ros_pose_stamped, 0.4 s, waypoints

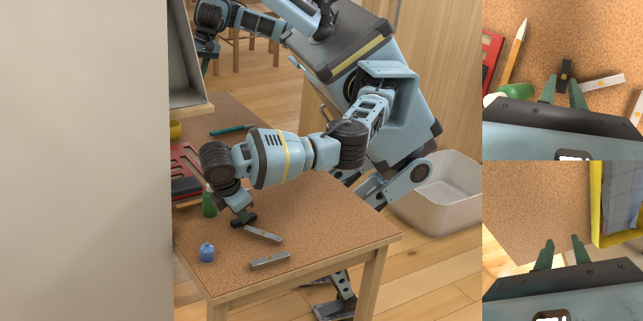R 517 -181 129, 21 -2 -98, 95 24 20, 35. L 536 477 34, -36 -29 -89, -36 92 -16, 25. Base. Camera 845 1503 796, -25 -83 -50, -96 26 4
right_pose: {position: {x: 0.5171, y: -0.1808, z: 0.1290}, orientation: {x: 0.614, y: 0.782, z: 0.056, w: 0.092}}
right_gripper: {position: 0.0345}
left_pose: {position: {x: 0.5357, y: 0.4767, z: 0.0337}, orientation: {x: 0.162, y: -0.957, z: 0.117, w: 0.208}}
left_gripper: {position: 0.0246}
base: {forward: 0.0000, left: 0.0000, turn_left: 0.000}

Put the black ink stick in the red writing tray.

left_pose: {position: {x: 0.5365, y: 0.4769, z: 0.0211}, orientation: {x: 0.163, y: -0.957, z: 0.117, w: 0.208}}
base: {forward: 0.0000, left: 0.0002, turn_left: 0.000}
